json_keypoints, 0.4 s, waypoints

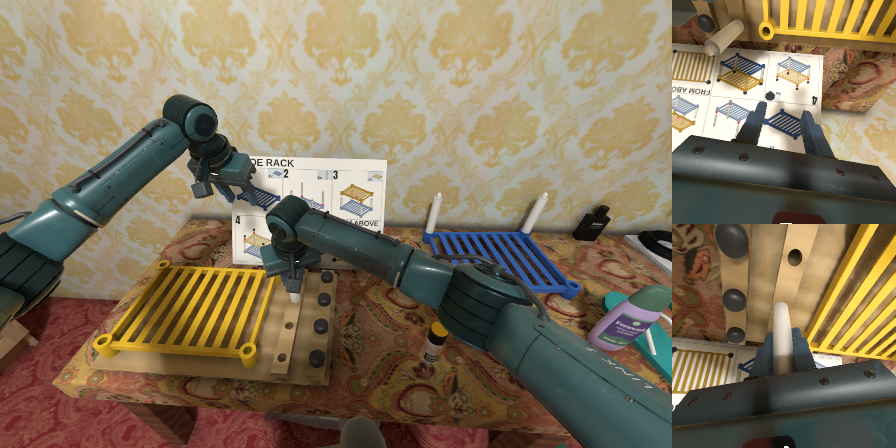R 523 137 96, 23 12 -97, -46 89 0, 22. L 619 258 242, 37 -6 -93, 16 99 0, 46. Base. Camera 116 7 563, 80 6 -60, 8 -100 0
{"right": {"points": [495.6, 122.9, 211.9, 532.6, 118.8, 95.9, 513.1, 155.9, 95.9]}, "left": {"points": [574.5, 265.5, 353.2, 623.8, 290.4, 241.7, 613.3, 225.6, 242.0]}, "base": [0.0, 0.0, 0.000]}

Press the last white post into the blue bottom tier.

{"right": {"points": [498.5, 104.4, 259.4, 531.1, 107.8, 143.5, 522.2, 127.2, 143.5]}, "left": {"points": [573.8, 262.0, 353.2, 623.1, 286.8, 241.7, 612.6, 222.0, 241.9]}, "base": [0.0, -0.1, 0.000]}
